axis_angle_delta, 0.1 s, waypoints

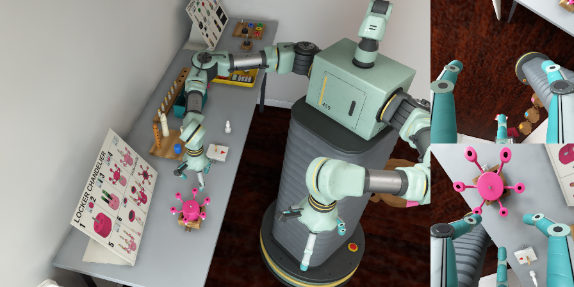R 551 -236 155, 1 0 -100, -35 -94 -1, 81, tips 0 -48 146, 42 24 147, -42 24 146. L 555 259 402, 0 0 -100, 0 -100 0, 142, tips 0 82 147, 71 -41 147, -71 -41 147. Base. Camera 1022 478 1236, -43 -54 -72, -77 64 -2

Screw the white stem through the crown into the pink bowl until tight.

right position: -7.4 -5.3 -0.4; rotation: -0.06 0.27 -0.96 2.0; gripper: 8.1; thumb: 0.0 0.0 0.0; index: 0.0 0.0 0.0; middle: 0.0 0.0 0.0
left position: 0.1 0.0 0.0; rotation: 0.51 -0.86 0.09 0.1
base: 0.0 0.0 0.0
